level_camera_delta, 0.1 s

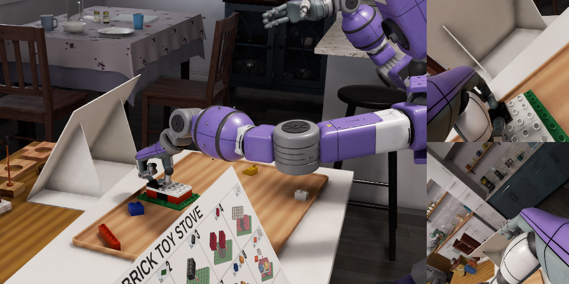R 208 263 1832, -53 20 -82, -82 12 56, 96, tips 15 -12 123, 21 106 124, 4 106 125, -13 107 122. L -129 639 1476, -3 100 4, 85 4 -53, 8, tips 18 -31 107, 18 -62 107, 6 -45 62, -10 -43 56. Base. Camera 680, 1 33 94, 100 -3 0

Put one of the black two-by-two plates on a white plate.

R499500500 L501510499500500499492t501491496i501509496m500500500r500500500 B500500500
